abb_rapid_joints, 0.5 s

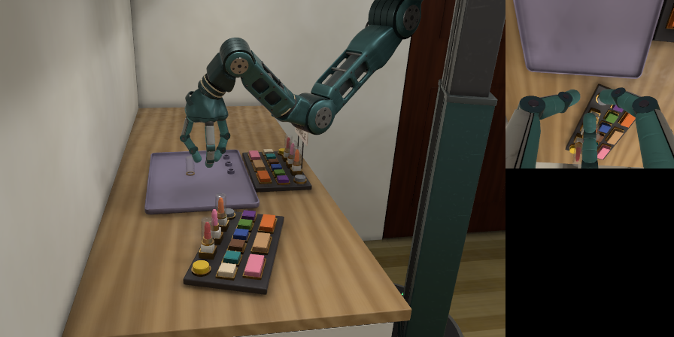R joints -50 44 89 -30 -102 -144, 459 367 141, 0 1 -100, -100 0 0, 31, tips 0 -24 153, 21 12 152, -21 12 152. Torso joints 591. Base. Camera 90 1280 510, 25 -89 -37, -96 -28 2
MoveAbsJ [-49.9,43.7,88.5,-29.9,-102.1,-144.2], vmax, fine, tool0;
g_MoveTo 30.9;
Set_thumb [0.0,-23.7,152.7];
Set_index [20.5,11.9,152.4];
Set_middle [-20.7,11.9,152.3];
Set_torso [590.7];
Set_base [0.0,0.0,0.0];

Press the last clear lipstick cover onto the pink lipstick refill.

MoveAbsJ [-35.5,42.7,83.4,-37.3,-103.9,-130.4], vmax, fine, tool0;
g_MoveTo 31.9;
Set_thumb [0.0,-24.0,152.8];
Set_index [20.8,12.4,152.5];
Set_middle [-21.3,12.1,152.5];
Set_base [0.1,0.0,0.0];
